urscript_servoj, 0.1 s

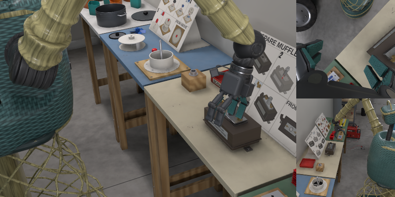R joints 153 24 -16 111 -26 -56 60, 556 -510 174, -33 -2 -95, 86 42 -31, 112. Torso joints 661. Base. Camera 44 -1319 812, 28 82 -50, 93 -37 -7
servoj([2.6682, 0.4202, -0.2788, 1.9320, -0.4619, -0.9852, 1.0469])
rq_move(0)
set_torso([0.661])
set_base([0.000, 0.000, 0.0000])

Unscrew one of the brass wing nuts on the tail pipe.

servoj([2.6730, 0.4727, -0.2041, 1.9335, -0.5436, -0.9561, 1.2538])
